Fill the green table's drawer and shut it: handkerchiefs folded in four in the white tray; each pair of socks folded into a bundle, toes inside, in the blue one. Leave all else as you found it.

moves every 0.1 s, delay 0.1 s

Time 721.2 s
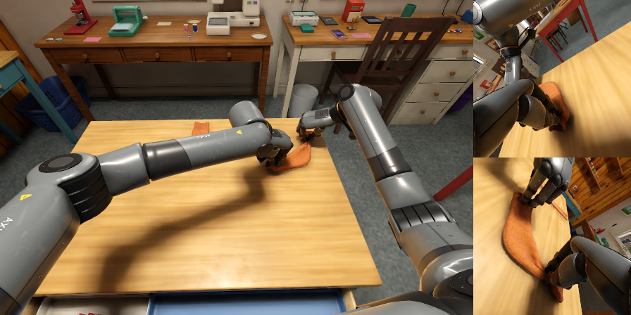C549 R562632397500598522403495523000t515537625i524550625m506549625r487540563e588597297 L532629365497600508408500460000t516462625i524448625m506452625r486457556e438569301 E488549

Rr500500497
R500505500r500500497 L500500501
R499500500 L500497501
R498493500r500501498 L499493501
R498486500 L498491500
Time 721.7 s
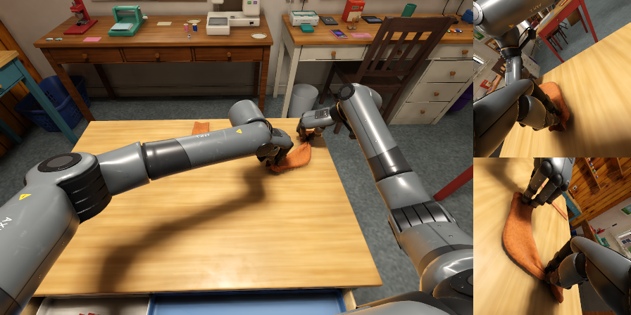C549 R561631396499598521403495523000t515537625i524550625m506549625r487540558e588597296 L532628365497600508408500460000t516462625i524448625m506452625r486457556e438569301 E488549

R498481500t504522492i499489496m500491495r500501498 L497489499
R497480500t503516495i499492497m500494497r500501499 L497488499
R496482500r500501499 L496489500
R495486500r500502499 L495492500
R495490500 L495494500
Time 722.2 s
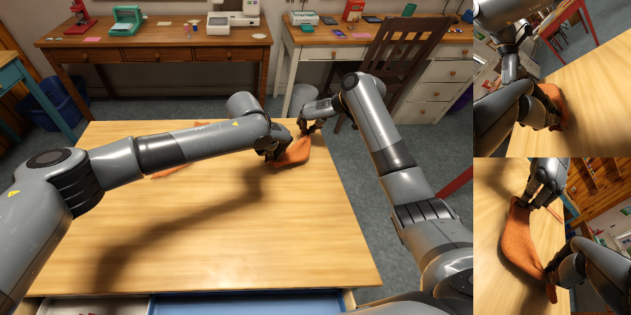C549 R560623396499598522403494523000t515537625i524550625m506549625r487542557e589595297 L530623365497600508408500460000t516462625i524448625m506452625r486457556e436567301 E488549

R494494500501499500500 L493496500
R492496500502499500500 L492497500
R490497501502499500500 L491498500
R489497501502499499500 L490498501500499500500
R488497501503499499500 L488498501e489497498
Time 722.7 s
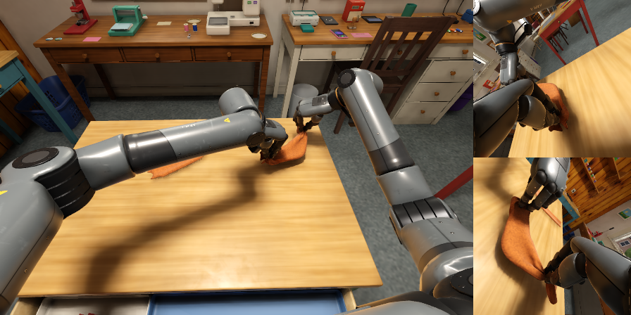C549 R556620397499597524402494521000t515536625i524550625m506549625r486543556e589595298 L526621365497600508408500460000t516462625i524448625m506452625r486457556e432566301 E488549

R486497502503499500500 L486498501500499499500e487496498
R484497503502499500500 L485498502
R483497503502499500500 L483498502500499500500
R481498503503499499500 L482498502
R480497504503499499500 L480498503500499500500
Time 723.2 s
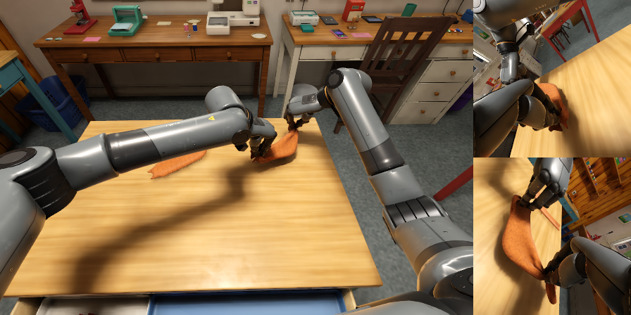C549 R548619398500596528402494519000t515536625i524550625m506549625r486543556e586596298 L518620366497600508409501458000t516462625i524448625m506452625r486457557e426565300 E488549

R478497505503499500500 L479498503
R476498505502499500500 L478498504
R475499506502499500500 L477499504500499499500
R474498506503498500500 L475499504
R474499506503499499500 L474499504500499500500
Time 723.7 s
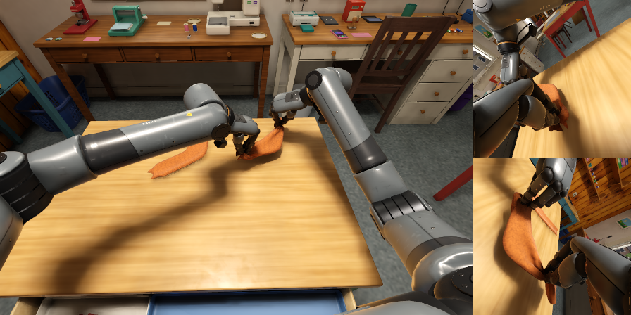C549 R534617401499594533402494516000t515537625i524550625m506549625r486543556e580596302 L505619368498600508410502457000t516462625i524448625m506452625r486457557e416565296 E488549

R472498506503499499500 L474498504
R472499507502499500500 L473499504500499500500
R471499507502499500500 L472500505
R471499507503499500500e481499508 L472500505
R471499508503499500500e481499508 L472499505500499500500
